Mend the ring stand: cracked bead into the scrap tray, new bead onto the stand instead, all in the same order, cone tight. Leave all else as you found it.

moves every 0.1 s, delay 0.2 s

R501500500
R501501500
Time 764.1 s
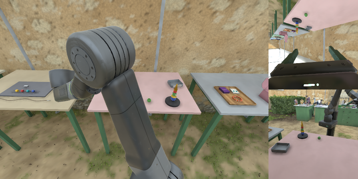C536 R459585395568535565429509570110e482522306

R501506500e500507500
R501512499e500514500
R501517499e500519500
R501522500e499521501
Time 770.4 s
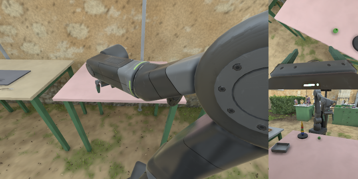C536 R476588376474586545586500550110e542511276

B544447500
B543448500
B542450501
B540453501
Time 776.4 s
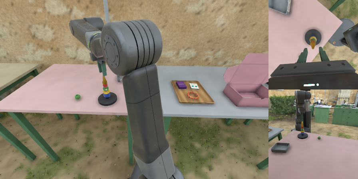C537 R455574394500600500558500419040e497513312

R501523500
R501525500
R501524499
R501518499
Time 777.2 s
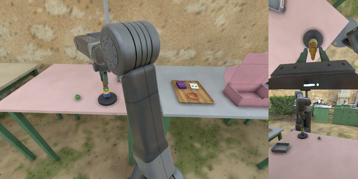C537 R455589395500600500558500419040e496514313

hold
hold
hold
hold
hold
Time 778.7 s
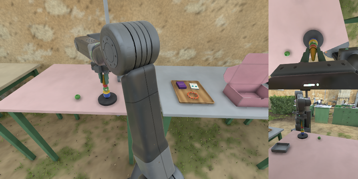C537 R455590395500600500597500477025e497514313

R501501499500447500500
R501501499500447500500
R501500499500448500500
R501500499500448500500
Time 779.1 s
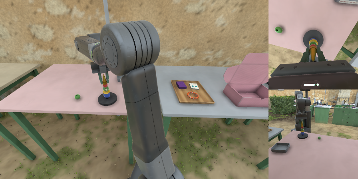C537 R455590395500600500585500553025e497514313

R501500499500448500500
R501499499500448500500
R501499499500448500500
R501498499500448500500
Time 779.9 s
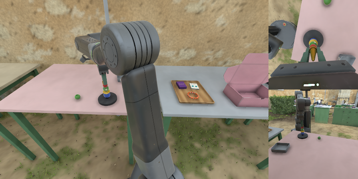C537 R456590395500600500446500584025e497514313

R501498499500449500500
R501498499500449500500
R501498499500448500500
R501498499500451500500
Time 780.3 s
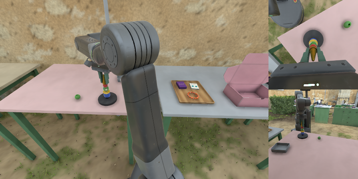C537 R456590395500600500402500521025e496514314

R501498499500470500500
R501498499500490500500
hold
hold
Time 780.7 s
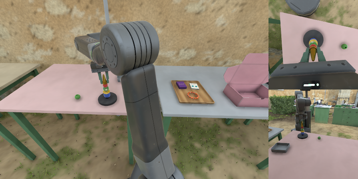C537 R456589395500600500403500475025e496514314

R501498499500500500510
hold
hold
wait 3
R500500499500512500500
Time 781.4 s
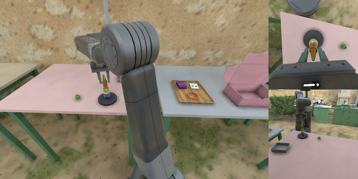C537 R456589395500600500403500475035e496514314

R501500499500532500500
R501500499500545500500
R501499499500550500500
R500499499500551500500
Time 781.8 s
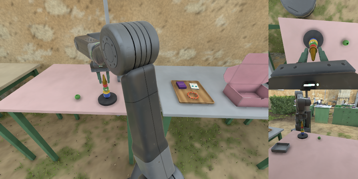C537 R456589395500600500400500507035e496514314

R501499499500550500500
R501500499500550500500
R501500500500551500500
R500499500500551500500
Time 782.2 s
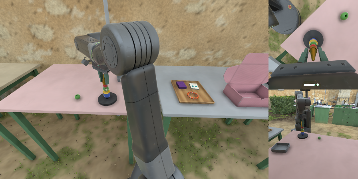C537 R456589395500600499433500574035e496514314

R500499499500550500500
R501499499500550500500
R501499499500550500500
R501499499500551500500
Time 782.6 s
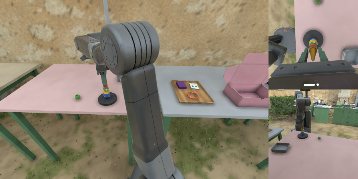C537 R455589395500600500504501600035e497514314

R501500499500551500500
R501500500500550500500
R501499500500550500500
R500499499500550500500
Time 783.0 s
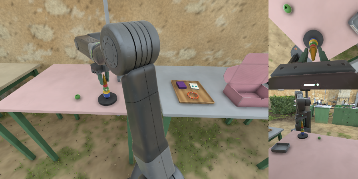C537 R456589395500600500572500569035e497514313

R500499499500550500500
R501499499500551500500
R501500499500551500500
R501500499500550500500
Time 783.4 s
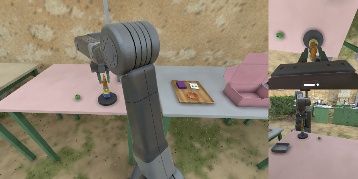C537 R455589395500600500600500499035e497514313

R501499500500550500500
R501499500500551500500
R501499499500551500500
R500499499501550500500
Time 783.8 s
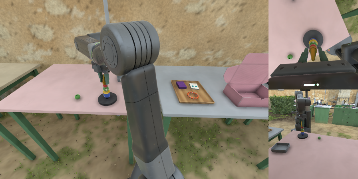C537 R456589395500600500571500430035e496514314

R500499499501550500500
R501500499500550500500
R501500499500550501500
R501500499500542500500
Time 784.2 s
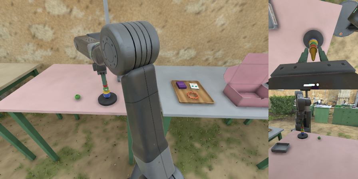C537 R455589395501600500502500400035e496514313

R501499499500527500500
R500500499500514500500
hold
hold
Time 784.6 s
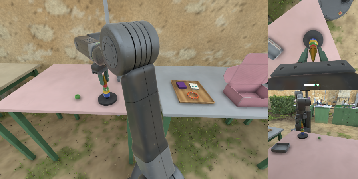C537 R455589395500600500451500413035e496514313

hold
R501499499500500500478
hold
hold
hold
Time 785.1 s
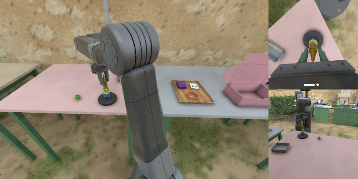C537 R455589395501600500449500414035e496514313

hold
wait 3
R501499499500478500500
R501499499500456500500
R501499499500449500500
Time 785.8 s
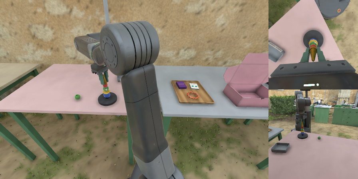C537 R456589395501600500453500412025e496514313

R500499499500449500500
R500499499500449500500
R500499499500449501500
R500499499500448500500
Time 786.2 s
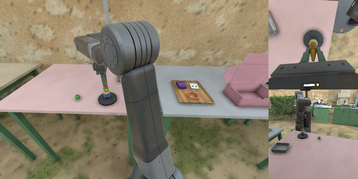C537 R456589395501600500528500404025e496514313

R500499499500448500500
R500499499500449500500
R500499499500449500500
R500499499500448500500
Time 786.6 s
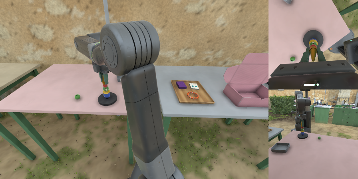C537 R455589395500600500588500452025e496514313

R500499499500448500500
R500499499500449500500
R500499499500449500500
R500499499500449500500
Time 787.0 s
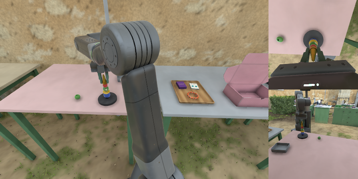C537 R455589395500600500596500528025e496514313

R500499499500448500500
R500499499500448500500
R500499499500449500500
R500499499500449500500
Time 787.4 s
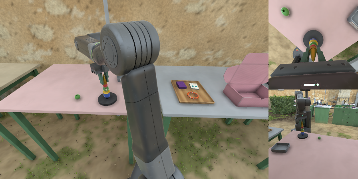C537 R455589395500600500548500588025e496514313

R500499498500449500500
R500499498500448500500
R500499498500448500500
R500499498500449500500
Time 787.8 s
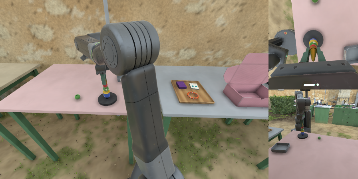C537 R455589395500600500472500596025e496514313

R500499498500449500500
R501499498500448500500
R501499499500448500500
R501499499500449500500
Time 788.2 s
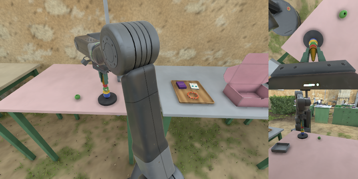C537 R455589395500600499412500548025e496514313

R501499499500452500500
R500499499500470500500
hold
hold
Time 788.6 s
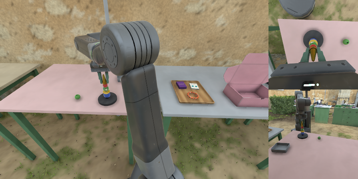C537 R455589395500600500402500478025e496514313

R500499499500500500500
hold
R500499499500500500510
hold
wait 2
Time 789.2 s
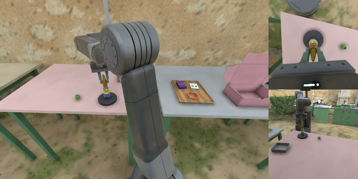C537 R455589395500600500403500474025e496514313

R501499499500504500500
R501499499500522500500
R501499499500541500500
R501499499501549500500
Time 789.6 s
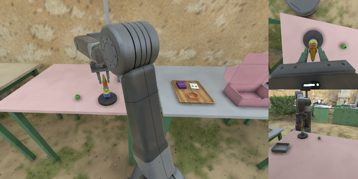C537 R455589395500600499401500489035e496514313

R501500499501550500500
R501500499500550500500
R501499500500551500500
R501499500500551500500
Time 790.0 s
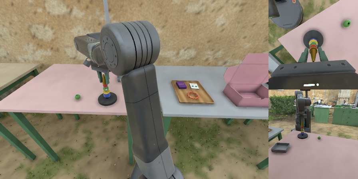C537 R455589394500600500420500560035e497514313

R501499499500550500500
R500499499500550500500
R500499499500551500500
R501500499500551500500
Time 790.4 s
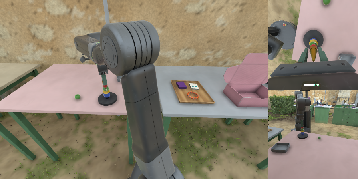C537 R455589395500600500484500599035e496514313

R501500499500550500500
R501499499500550501500
R501499500500550501500
R501499500500551500500
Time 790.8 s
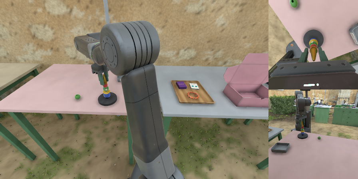C537 R455589394500600500558500582035e497514313

R500500499500551500500
R500500499500550500500
R501499499500550500500
R501499500500550500500
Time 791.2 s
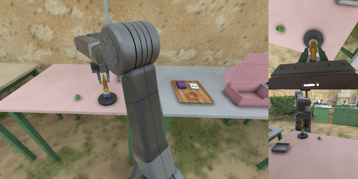C537 R455589394500600500598500518035e497514313

R501499499500550500500
R501499499500551500500
R501499499500551500500
R501499499500550500500
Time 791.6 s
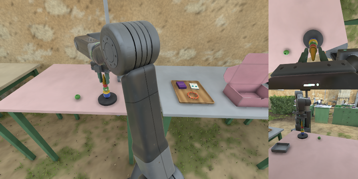C537 R455589395500600500583500445035e497514313

R501500499500550500500
R500500500501551500500
R500499500501551500500
R501499499500550500500
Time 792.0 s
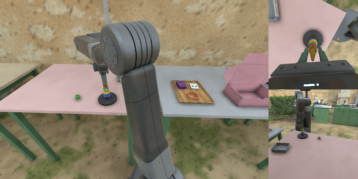C537 R455589395500600500521500402035e496514313

R501499499500547501500
R501500499500535500500
R501500499500520500500
R500499500500508500500
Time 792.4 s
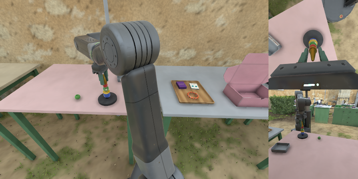C537 R456589394500600500456500410035e497514313

hold
hold
R501500499500500500479
hold
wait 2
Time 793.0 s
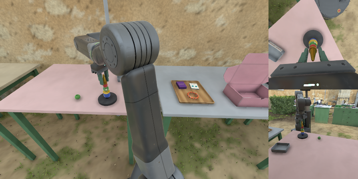C537 R455589395501600500449500414035e496514313

hold
hold
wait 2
R500499499500478500500
R500499499500456500500
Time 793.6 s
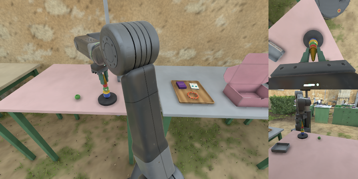C537 R455589395501600500449500414025e496514313

R500499499500449500500
R500499499500449500500
R500499499500448500500
R500499499500448500500
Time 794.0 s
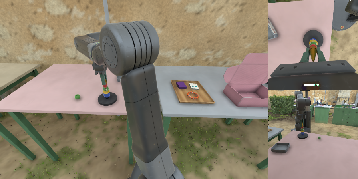C537 R455589395501600500518500402025e496514313

R500499499500448500500
R500499499500448500500
R500499499500448500500
R500499499500449500500
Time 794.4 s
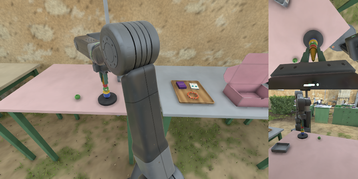C537 R455589395500600500582500443025e496514313

R500499499500449500500
R500499499500448500500
R500499499500448500500
R500499499500448500500
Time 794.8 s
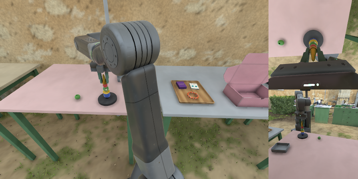C537 R455589395500600500598500518025e497514313

R500499499500448500500
R500499499500448500500
R500499499500448500500
R500499498500448500500
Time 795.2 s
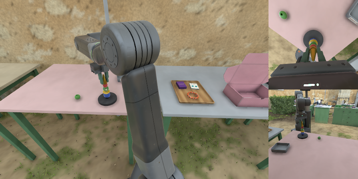C537 R455589395500600500557500582025e497514313

R500499498500448500500
R500499498500449500500
R500499498500449500500
R500498498500448500500
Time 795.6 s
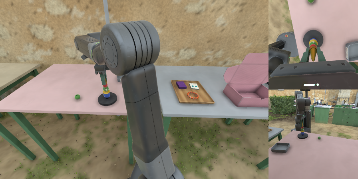C537 R455589395500600500482500598025e497514313

R500498498500448500500
R500498498500448500500
R500498498500448500500
R500497498500448500500
